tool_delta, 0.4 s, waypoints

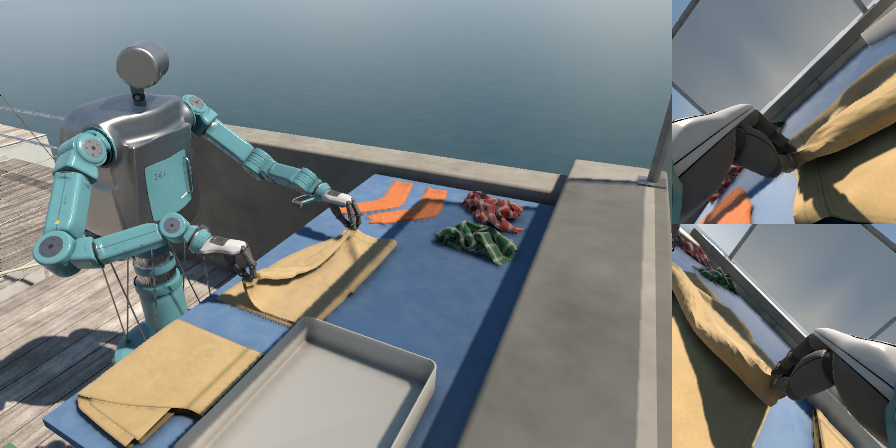R -237 666 1023, 45 89 -12, 85 -46 -25, 0, tips 17 37 124, 22 51 126, 6 48 124. L 38 696 1342, 44 86 -26, -75 51 43, 0, tips 15 -35 124, 21 -49 125, 6 -49 125. Base. Camera 752, -1 46 89, 100 3 0

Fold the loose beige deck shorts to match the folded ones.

R501457517489502496500t503535482i495474485m499490494 L501514508514500500500t505464482i497525487m499512493 B500500500
